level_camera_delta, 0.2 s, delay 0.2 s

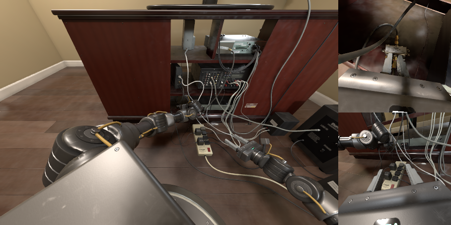R 344 519 369, -43 24 87, 90 0 44, 60. L 107 592 740, -33 61 72, 93 10 34, 15. Head 45 41. Camera 616, 0 66 75, 100 0 0

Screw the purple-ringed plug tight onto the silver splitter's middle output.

R500501500500500500500 L496496499494500514518 E501500
